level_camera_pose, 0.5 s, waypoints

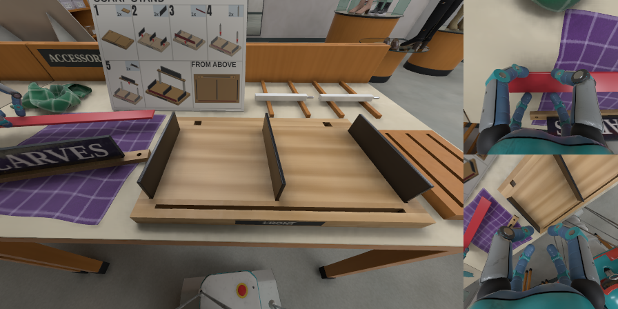R -62 -15 204, 1 100 1, 8 1 -100, 34, tips 0 -24 123, 24 0 123, 0 24 123, -24 0 124. L -554 213 318, 0 100 -1, 58 1 81, 48, tips 0 30 123, 34 0 123, 0 -31 123, -32 0 123. Base. Head -5 47. Camera 268, 0 73 68, 100 0 0
R484496301501600501508501400034t500500500i500500500m500500500r500500500 L362553329500600499558501581048t500500500i500500500m500500500r500500500 B500500500 E500500

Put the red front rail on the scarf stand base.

L364541329501600502560498580034t500475488i464500482m500536481r536500481
